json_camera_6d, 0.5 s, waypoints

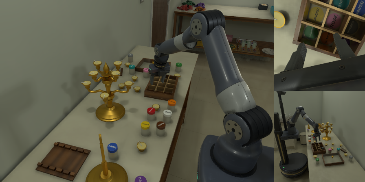R 120 -57 1188, -5 70 71, 95 -18 25, 58. Base. Camera 729, 0 -82 -57
{"arm": {"position": [0.120, -0.057, 1.188], "rotation": [-0.301, -0.693, 0.655, 0.952, -0.182, 0.246], "gripper": 0.058}, "base": [0.000, 0.000, 0.000]}

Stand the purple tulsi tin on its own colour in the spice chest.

{"arm": {"position": [0.094, 0.058, 1.024], "rotation": [-0.303, -0.636, 0.709, 0.952, -0.176, 0.249], "gripper": 0.058}, "base": [0.000, 0.000, 0.000]}
